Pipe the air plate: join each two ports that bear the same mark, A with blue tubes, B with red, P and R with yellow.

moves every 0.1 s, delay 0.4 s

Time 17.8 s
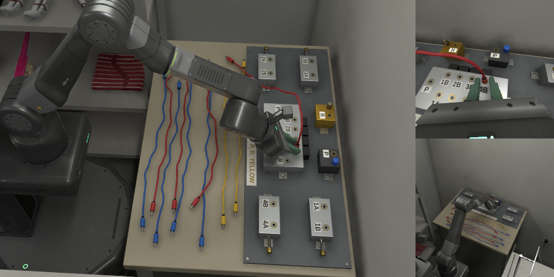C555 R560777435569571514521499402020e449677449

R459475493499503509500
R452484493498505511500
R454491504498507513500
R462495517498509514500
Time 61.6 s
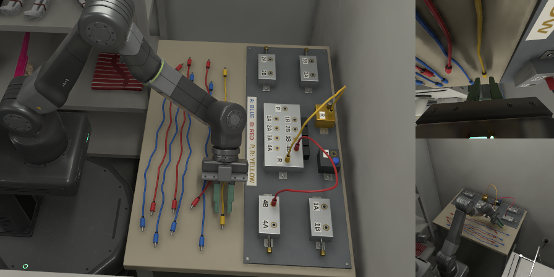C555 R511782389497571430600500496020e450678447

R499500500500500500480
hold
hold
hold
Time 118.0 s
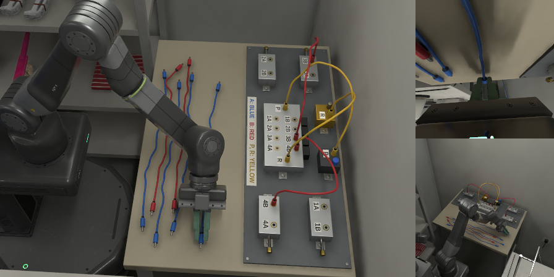C555 R498782372496573431600500495010e443674438

R505486502513512496500
R506486501513512496500
R507487502512513496500
R509489502512512495500
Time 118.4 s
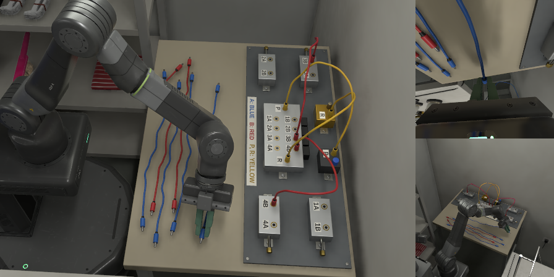C555 R499774372488585448597500477010e440672438

R510489502512512494500
R511490503512512493500
R512491503511512493500
R512493503511512492500
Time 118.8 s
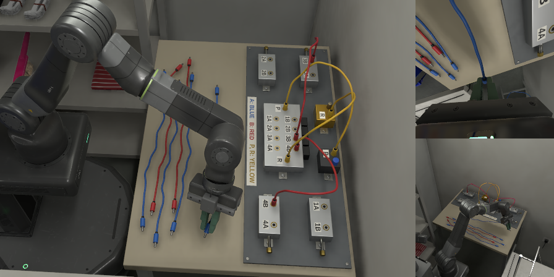C555 R503769373486594468591500459010e440673435

R512494503511512492500
R513494502510512491500
R513495503510512491500
R513495503510512490500
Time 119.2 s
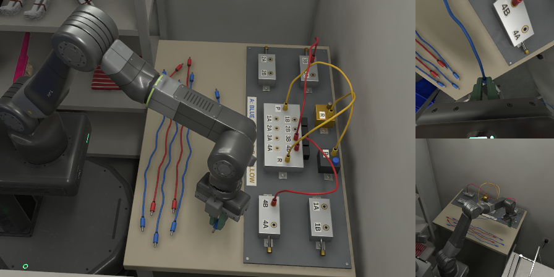C555 R508765374492599488582500443010e441675431

R513495503509512490500
R513496503508512490500
R513496504508512489500
R513496504507512488500
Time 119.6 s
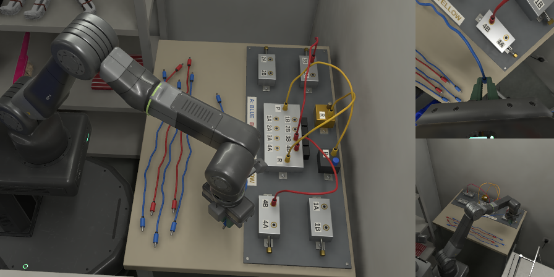C555 R514763375504600504570500428010e442676426

R513496503507512488500
R514496503507512488500
R515497503506512488500
R515498504505512487500
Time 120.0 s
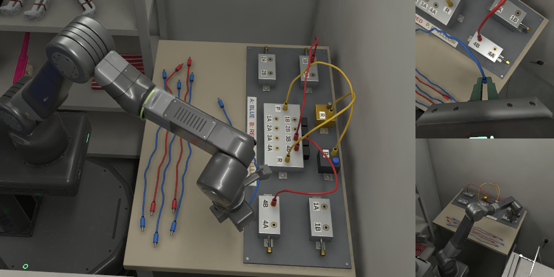C555 R521762376522597514555500417010e440676424

R516499504504512487500
R518502504504511487500
R520506505504510486500
R519512504503510486500
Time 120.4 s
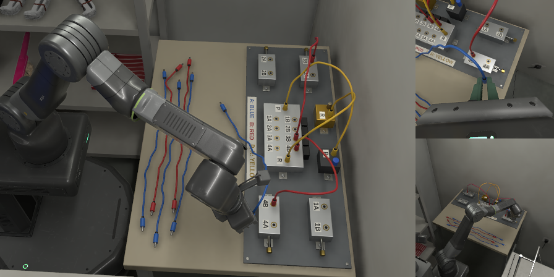C555 R527761377542589518539500408010e437674423

R518517504503509488500
R513517503502505492500
R508514502
R503507502
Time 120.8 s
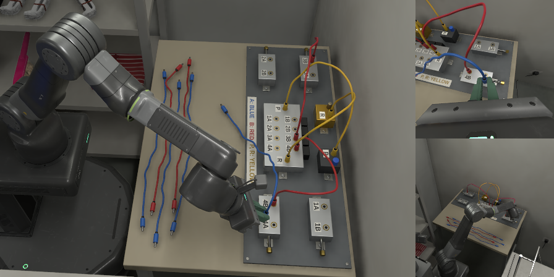C555 R536763379562577514523500403010e436674424

hold
hold
R499499501
hold
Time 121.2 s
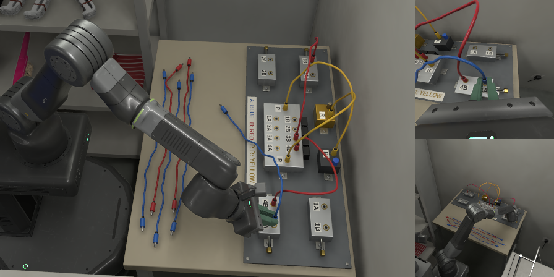C555 R542770379570571512516500401010e439676422

hold
hold
R499503501
R500506502
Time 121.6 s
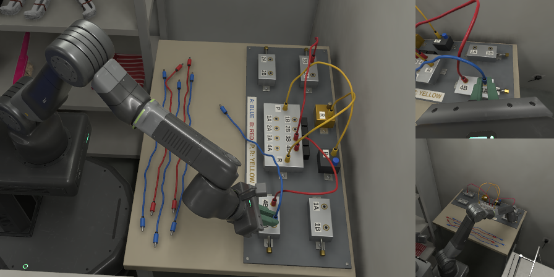C555 R542770380570571512517500401010e440677422

R500506502
R499504502
R499505501
R499505501
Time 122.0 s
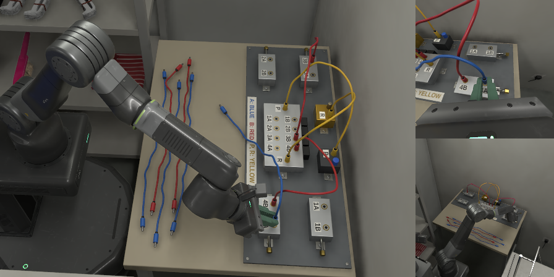C555 R542772380570571512517500401010e440677422

R499505501
hold
hold
R499508501500500502500
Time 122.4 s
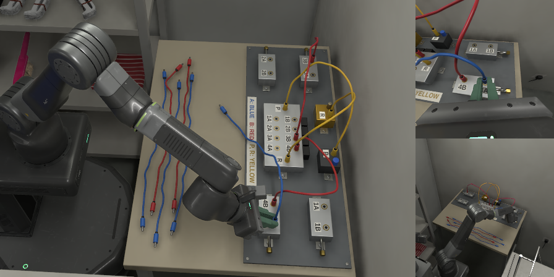C555 R542774380570570512516500401010e441678421

R499514501499500503500
R498516501499500503500
R498517501500500504500
R498518501
R498520501500500505500
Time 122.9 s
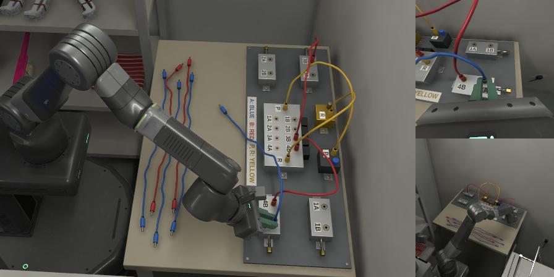C555 R542775380570571512517500401010e442678421

R498521501
hold
hold
R499509501500499504500
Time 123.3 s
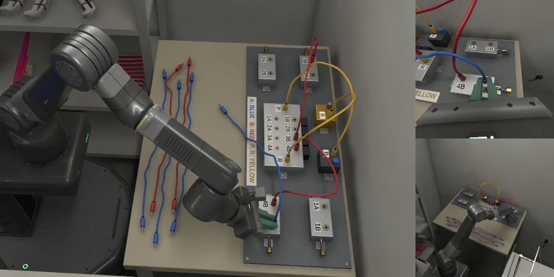C555 R542776380570570511516499401010e442679421

R499500501500499502500
R499498501500500501500
R499497501500500500500
hold
hold
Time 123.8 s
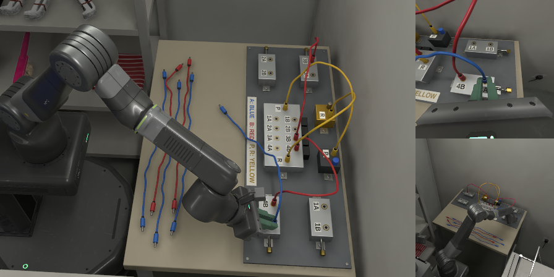C555 R542776380570570511517500401010e442679421

R499499501
R499501501500500500510
hold
hold
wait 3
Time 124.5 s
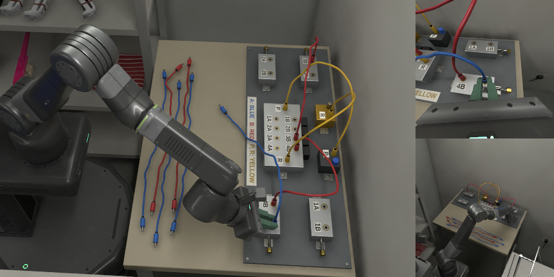C555 R542776380570571512517500401010e442679421

R499498500
R495493500
R489485499499501501500
R480475498499503505500
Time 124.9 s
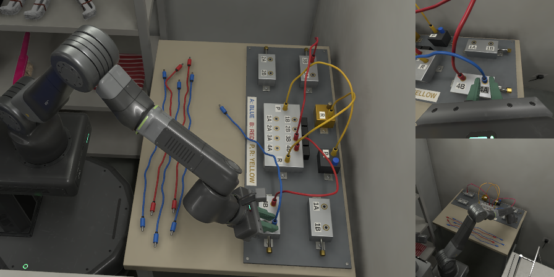C555 R542776380570571512517500401020e442679421

R473470497499506509500
R468474499499508512500
R468482504499510514500
R476490516499511514500
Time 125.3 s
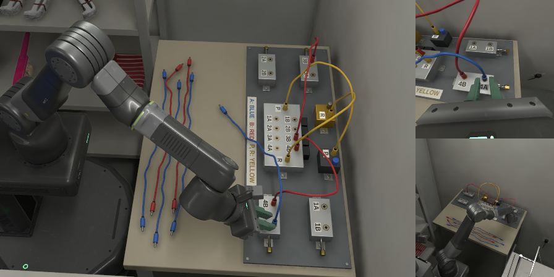C555 R539772379568572511516500401020e440677422

R484497528499511514500
R491501533500511515500
R495502533501512515500
R497503533502512514500
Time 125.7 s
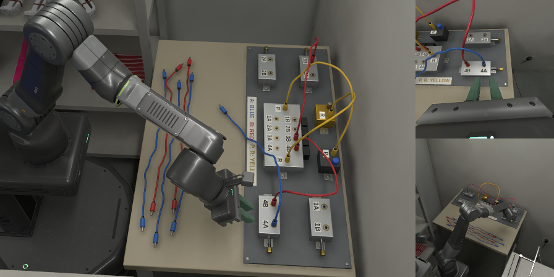C555 R526762380555584502502500400020e430669429

R497503534503511513500
R497504534504511513500
R497504533504512514500
R498503533504512514500
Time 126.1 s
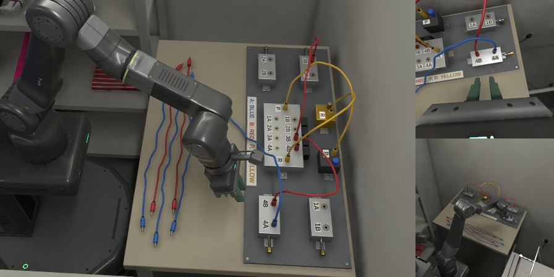C555 R522763394535594494485499401020e430666438

R498503533505511513500
R497503533506511512500
R497504533507511512500
R498503533507511512500
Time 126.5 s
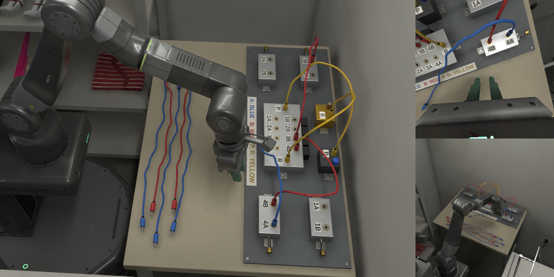C555 R521765408513599495467499405020e435668444

R498503533507511512500
R497503533508511512500
R497503533509511511500
R498504533509512511500
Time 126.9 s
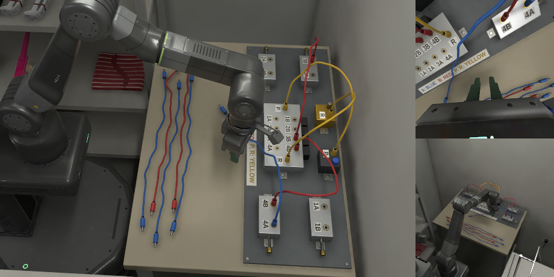C555 R520766423494600503452500412020e442672448

R498504532510512510500
R497504532510511510500
R497503533510511510500
R498504533511511509500
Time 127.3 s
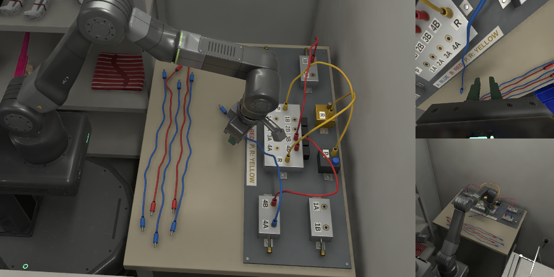C555 R519768438478596517437500422020e448676450

R498505532511511508500
R497510531511511508500
R498514528510510506500
R498516517506506504500
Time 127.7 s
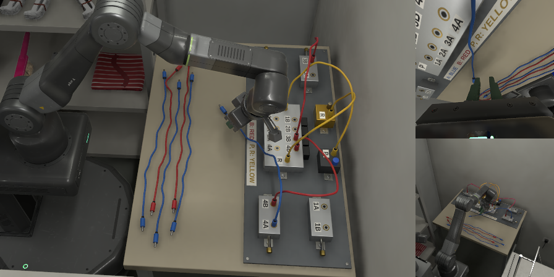C555 R519770452468588536425499434020e454681452

R498514506503502501500
R499508501
hold
hold
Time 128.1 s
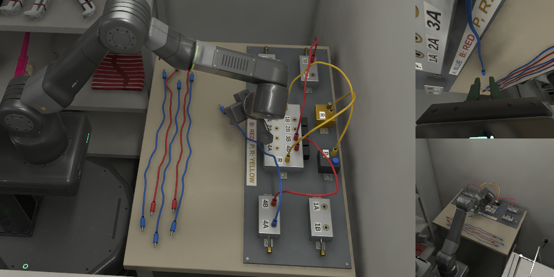C555 R518775465466577553416500446020e457684452

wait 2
R493504510
R488510519500501500500
R488513519
R491513513
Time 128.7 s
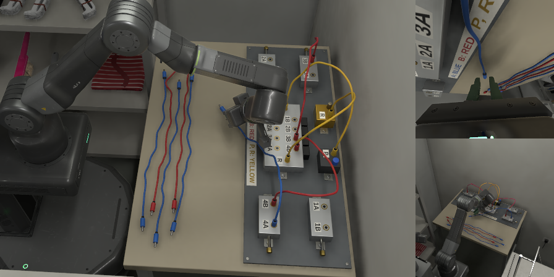C555 R518778465466577555415500447020e459686452

R495511507
R497509504
R498505502
hold
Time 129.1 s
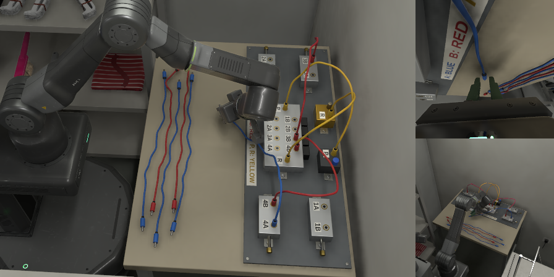C555 R514783472466576555415500448020e458685455

hold
R499500500499500500480
hold
R499500500500500500500
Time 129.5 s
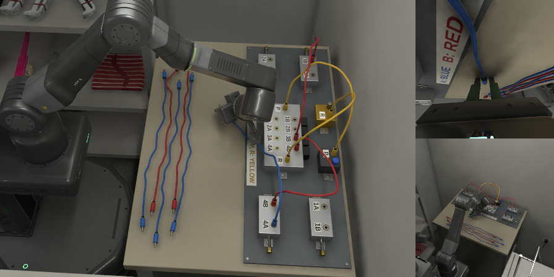C555 R513786474466576555415500448020e458685456

hold
hold
hold
hold
hold
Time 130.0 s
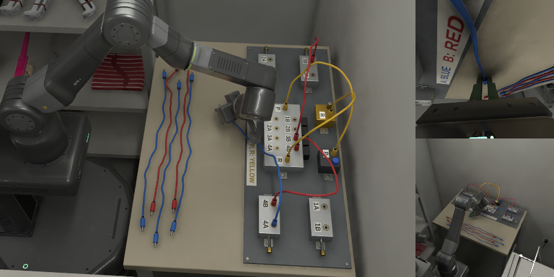C555 R513786474467577555415500448011e458685456

R498493500498500499500
R498486500496499498500
R499483500491498495500
R500485499487498492500
R500486500485498490500
R500488499484498489500
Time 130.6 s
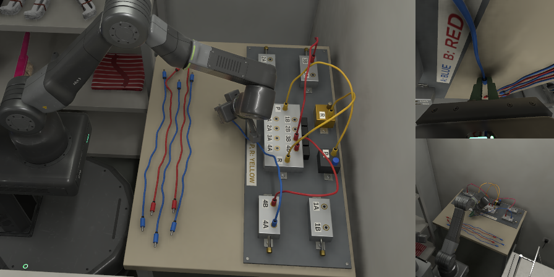C555 R513784474467578553415500448011e457684456

R501488498484498489500
R501488498484497490500
R501488497485497490500
R502488496485497489500
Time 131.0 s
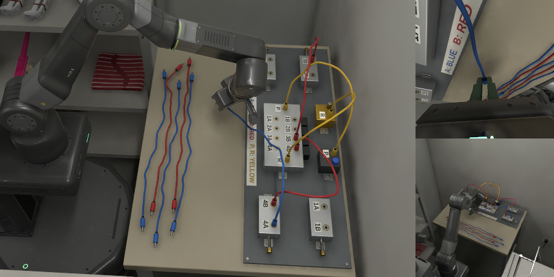C555 R513778474476590536416500445011e449677461

R503488494485497489500
R504488494485497489500
R505488492485497488500
R506489490485496488500
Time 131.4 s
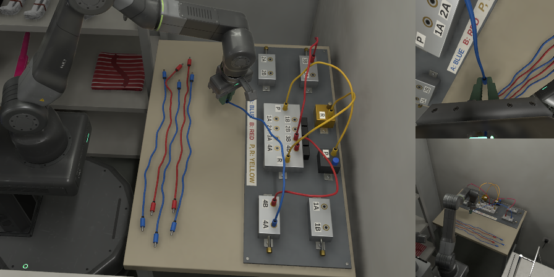C555 R514773472491599512419500442011e439670466

R508490488486496488500
R509491486486496488500
R510492483486496488500
R511492482486495488500
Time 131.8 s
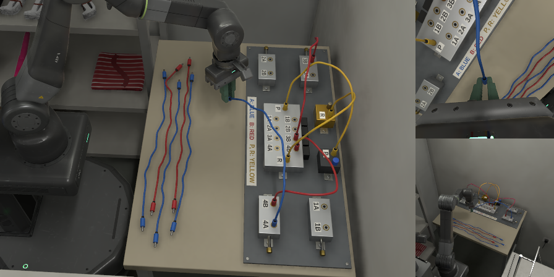C555 R516768469508599489422500438011e431666470

R513493480487494488500
R515493477487494487500
R518493474488493487500
R522494471489492487500
